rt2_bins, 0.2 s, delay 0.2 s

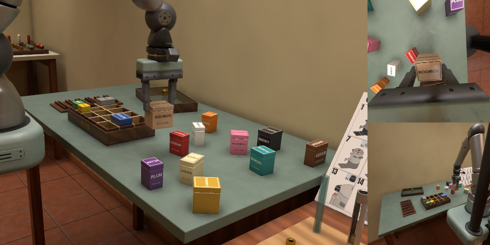R 422 -112 142, 0 0 -100, -99 12 0, 59. Base. Camera -101 -936 411, 56 77 -31, 81 -58 4

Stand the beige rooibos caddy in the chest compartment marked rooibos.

0 134 157 128 127 128 202 140 128 128 128
